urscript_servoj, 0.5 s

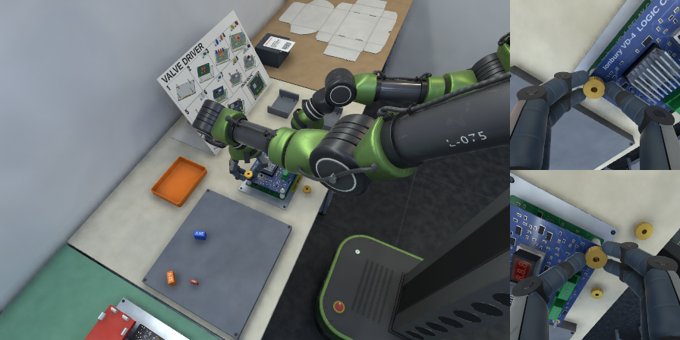R joints -19 -7 97 10 -51 163, 455 -74 49, 0 0 -100, -85 -53 0, 17, tips 0 -18 144, 12 16 145, -12 16 146. L joints -10 31 47 27 -107 45, 564 84 50, 0 0 -100, -84 -55 0, 17, tips 0 18 146, 12 -15 147, -12 -17 147. Torso joints 816. Base. Camera 283 507 766, 30 -50 -81, -88 -46 -5
servoj([-0.3379, -0.1277, 1.6975, 0.1815, -0.8945, 2.8508]) # right
rq_move(221) # right
set_thumb([0.000, -0.018, 0.144]) # right
set_index([0.012, 0.016, 0.145]) # right
set_middle([-0.012, 0.016, 0.146]) # right
servoj([-0.1815, 0.5331, 0.8227, 0.4763, -1.8665, 0.7795]) # left
rq_move(220) # left
set_thumb([0.000, 0.018, 0.146]) # left
set_index([0.012, -0.015, 0.147]) # left
set_middle([-0.012, -0.017, 0.147]) # left
set_torso([0.816])
set_base([0.000, 0.000, 0.0000])

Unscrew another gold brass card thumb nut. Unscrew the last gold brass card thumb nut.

servoj([-0.2041, 0.0140, 1.5494, 0.6891, -1.4948, 1.6495]) # right
rq_move(253) # right
set_thumb([0.000, -0.003, 0.138]) # right
set_index([0.012, 0.006, 0.142]) # right
set_middle([-0.012, 0.006, 0.142]) # right
servoj([-0.1434, 0.2853, 1.2067, 0.6859, -1.3470, 1.7175]) # left
rq_move(255) # left
set_thumb([0.000, 0.001, 0.138]) # left
set_index([0.012, -0.003, 0.142]) # left
set_middle([-0.012, -0.003, 0.141]) # left
